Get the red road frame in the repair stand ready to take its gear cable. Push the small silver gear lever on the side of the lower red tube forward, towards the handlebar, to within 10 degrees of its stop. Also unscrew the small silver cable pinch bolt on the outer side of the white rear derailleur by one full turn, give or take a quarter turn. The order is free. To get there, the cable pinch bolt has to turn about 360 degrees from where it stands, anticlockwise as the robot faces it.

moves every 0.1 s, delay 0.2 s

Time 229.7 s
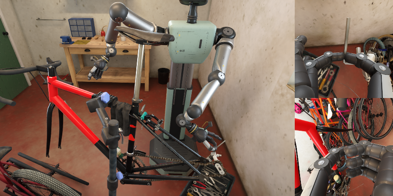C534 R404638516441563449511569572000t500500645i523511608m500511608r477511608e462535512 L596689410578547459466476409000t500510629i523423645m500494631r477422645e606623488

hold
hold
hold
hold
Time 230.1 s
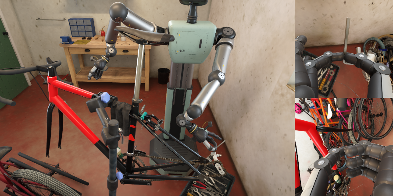C534 R404638516441563449511569572000t500500645i523511608m500511608r477511608e462535512 L596689410578547459466476409000t500510629i523423645m500494631r477422645e606623488

L501498502
hold
hold
L501499501
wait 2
L501498501
L502498501
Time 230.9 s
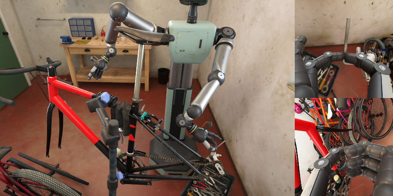C534 R404638516441563449511569572000t500500645i523511608m500511608r477511608e462535512 L596689409578547459466476409000t500510629i523423645m500494631r477422645e606623488

hold
hold
hold
hold
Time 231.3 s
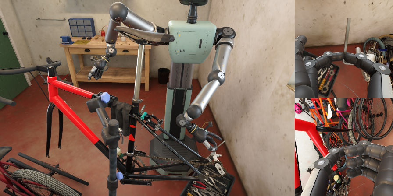C534 R404638516441563449511569572000t500500645i523511608m500511608r477511608e462535512 L596689409578547459466476409000t500509629i523423645m500494631r477422645e606623488

L501499502
hold
hold
hold
hold
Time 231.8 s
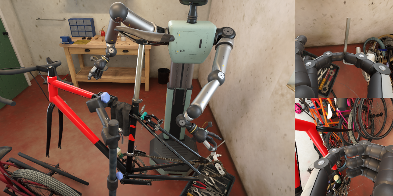C534 R404638516441563449511569572000t500500645i523511608m500511608r477511608e462535512 L596689409578547459466476409000t500509629i523423645m500494631r477422645e606623488

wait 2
L501498501
hold
L502498502
hold
L502499501
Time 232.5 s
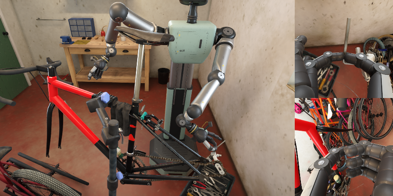C534 R404638516441563449511569572000t500500645i523511608m500511608r477511608e462535512 L596689409578547459466476409000t500509629i523423645m500494631r477422645e606623488

hold
hold
L501499501
L501500501
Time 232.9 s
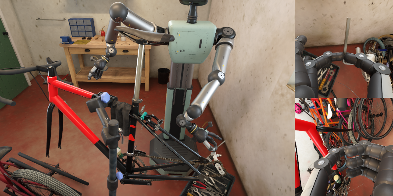C534 R404638516441563449511569572000t500500645i523511608m500511608r477511608e462535512 L596689409578547459466476409000t500509629i523423645m500494631r477422645e606623488

L500499502
hold
hold
hold
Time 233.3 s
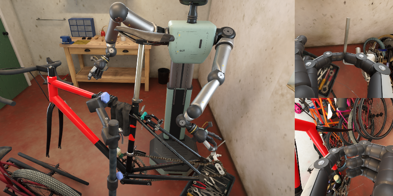C534 R404638516441563449511569572000t500500645i523511608m500511608r477511608e462535512 L596689409578547459466476409000t500509628i523423645m500494631r477422645e606623488

L501498502
hold
hold
hold
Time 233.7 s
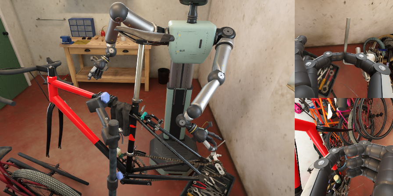C534 R404638516441563449511569572000t500500645i523511608m500511608r477511608e462535512 L596689409578547459466476409000t500509629i523423645m500494631r477422645e606623488

hold
L501499502
hold
L501498501
L502498501
hold
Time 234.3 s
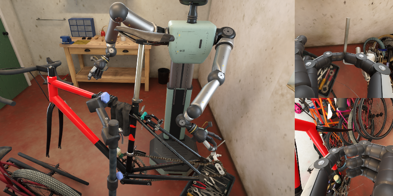C534 R404638516441563449511569572000t500500645i523511608m500511608r477511608e462535512 L596689409578547459466476409000t500509629i523423645m500494631r477422645e606623488

hold
L502499501
hold
L502499502
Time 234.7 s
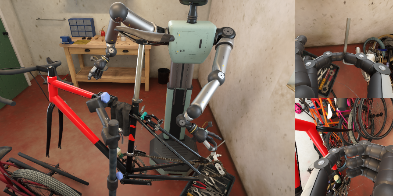C534 R404638516441563449511569572000t500500645i523511608m500511608r477511608e462535512 L596689409578547459466476409000t500509628i523423645m500493631r477422645e606623488

L501500502
hold
L500499501
L500498502
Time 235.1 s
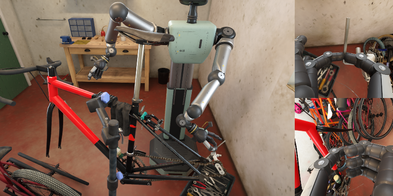C534 R404638516441563449511569572000t500500645i523511608m500511608r477511608e462535512 L596689409578547459466476409000t500509628i523423645m500494631r477422645e606623488

hold
L500498502
hold
L501498502
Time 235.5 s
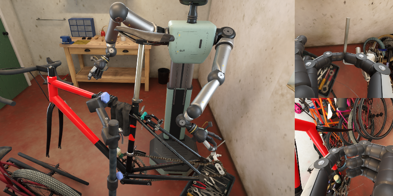C534 R404638516441563449511569572000t500500645i523511608m500511608r477511608e462535512 L596689409578547459466476409000t500509628i523423645m500494631r477422645e606623488

L502498502
L503498501
hold
L503499501
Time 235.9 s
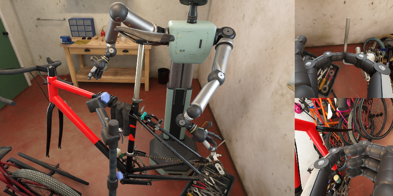C534 R404638516441563449511569572000t500500645i523511608m500511608r477511608e462535512 L596689410578547459466476409000t500509629i523423645m500494631r477422645e606623488

hold
L502499501
L501500501
L500500502
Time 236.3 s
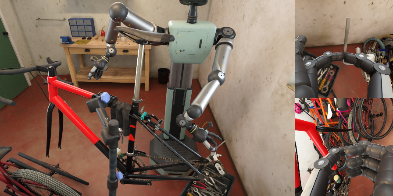C534 R404638516441563449511569572000t500500645i523511608m500511608r477511608e462535512 L596689409578547459466476409000t500509628i523423645m500493631r477422645e606623488

L499499502
L499499502
L499498502
hold
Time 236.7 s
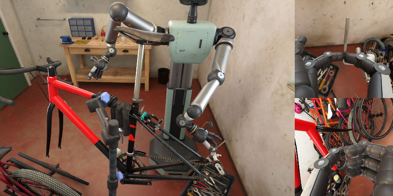C534 R404638516441562449511569572000t500500645i523511608m500511608r477511608e462535512 L596689409578547459466476409000t500509628i523423645m500493631r477422645e605622488

L500498502
L501497502
L502498502
L503498502
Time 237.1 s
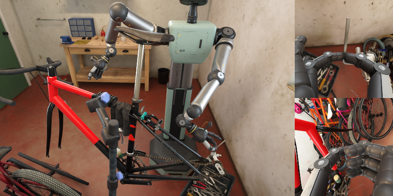C534 R404638516441563449511569572000t500500645i523511608m500511608r477511608e462535512 L596689409578547459466476409000t500509628i523423645m500493631r477422645e605623488

L503498501
L503499501
L502500501
L501500501
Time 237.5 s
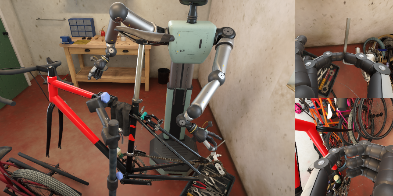C534 R404638516441563449511569572000t500500645i523511608m500511608r477511608e462535512 L596689409578547459466476409000t500509628i523423645m500493631r477422645e606623488

L501500501
L500500502
L499499502
L499499502
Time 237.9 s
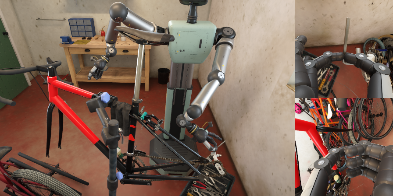C534 R404638516441563449511569572000t500500645i523511608m500511608r477511608e462535512 L596689409578547459466476409000t500509628i523423645m500493631r477422645e606623488

hold
L501498502
hold
hold
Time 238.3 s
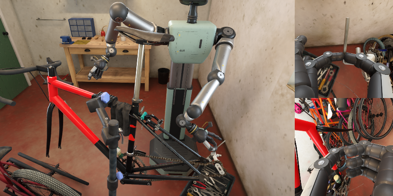C534 R404638516441562449511569572000t500500645i523511608m500511608r477511608e462535512 L596689409578547459466476409000t500509628i523423645m500493631r477422645e605622488

hold
hold
L500499502
L500498502
L500497502
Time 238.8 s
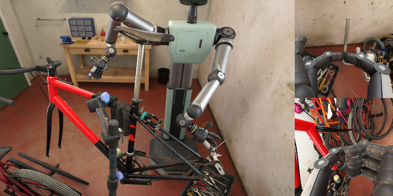C534 R404638516441563449511569572000t500500645i523511608m500511608r477511608e462535512 L596689409578547459466476409000t500509628i523423645m500493631r477422645e606623488

hold
L503498502
L503498501
L503499501
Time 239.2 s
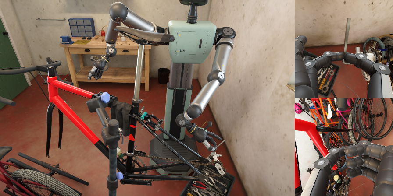C534 R404638516441563449511569572000t500500645i523511608m500511608r477511608e462535512 L596689410578547459466476409000t500509628i523422645m500493631r477422645e606623488

L503499501
L503500501
L502501501
L501501501
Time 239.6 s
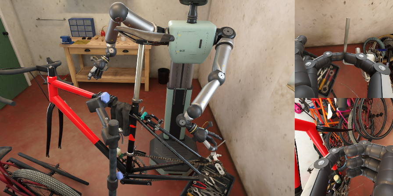C534 R404638516441563449511569572000t500500645i523511608m500511608r477511608e462535512 L596689409578547459466476409000t500509628i523423645m500493631r477422645e606623488

L500500501
L499499502
L499499502
L499499503
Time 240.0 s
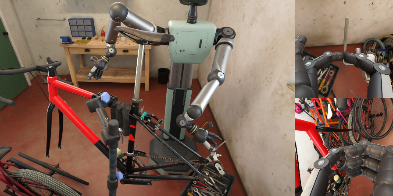C534 R404638516441563449511569572000t500500645i523511608m500511608r477511608e462535512 L596689409578547459466476409000t500509628i523423645m500493631r477422645e605622488

L499498503
L500498502
L501497502
hold
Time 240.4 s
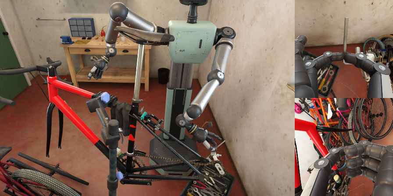C534 R404638516441563449511569572000t500500645i523511608m500511608r477511608e462535512 L596689409578547459466476409000t500509629i523423645m500493631r477422645e605622488

L502498502
L503498501
L503498501
L503499500
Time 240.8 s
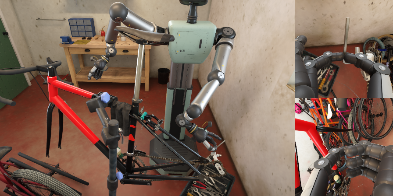C534 R404638516441563449511569572000t500500645i523511608m500511608r477511608e462535512 L596689409578547459466476409000t500509629i523423645m500493631r477422645e605622488

hold
L502500501
hold
L501501501
